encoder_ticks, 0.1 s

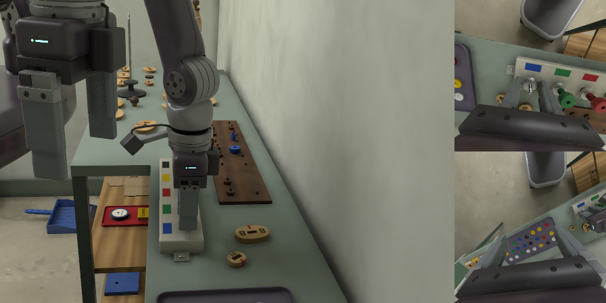R joints 5 -6 21 113 0 52 -5, 353 -216 264, 0 0 -100, 0 100 0, 94. L joints -25 28 34 94 1 24 44, 396 28 51, -1 0 -100, -33 94 0, 37. Torso joints 682. Base. Camera 572 -602 442, -17 91 -39, 98 20 5
2108,1983,2283,3334,2048,2640,1988,94,1759,2367,2439,3114,2056,2324,2548,37,682,0,0,2048

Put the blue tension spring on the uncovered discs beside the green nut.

2108,1982,2283,3335,2048,2640,1988,94,1760,2348,2433,3125,2055,2338,2548,37,682,0,0,2048
